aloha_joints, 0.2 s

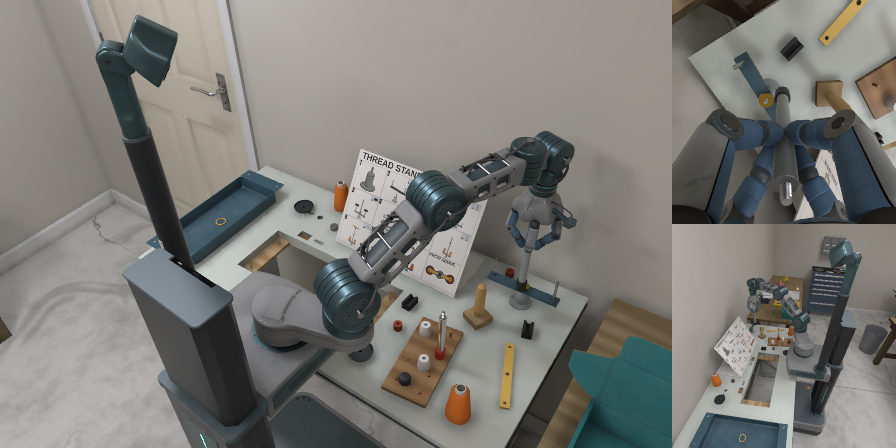R joints 72 -47 44 50 -6 87 -129, 559 -357 248, -2 1 -100, -34 94 2, 11, tips 0 -15 155, 15 0 156, 0 15 156, -15 0 156. Torso joints 579. Base. Camera -483 -707 1206, 56 52 -65, 64 -76 -7
[1.254, -0.814, 0.763, 0.880, -0.113, 1.519, -2.246, 0.07, 0.000, -0.015, 0.155, 0.015, 0.000, 0.156, 0.000, 0.015, 0.156, -0.015, 0.000, 0.156, 0.579, 0.000, 0.000, 0.000]

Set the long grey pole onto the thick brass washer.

[1.122, -0.678, 0.827, 0.763, -0.159, 1.565, -2.397, 0.00, 0.000, 0.011, 0.137, -0.024, 0.000, 0.124, 0.000, -0.025, 0.123, 0.025, 0.000, 0.123, 0.579, 0.000, 0.000, 0.000]
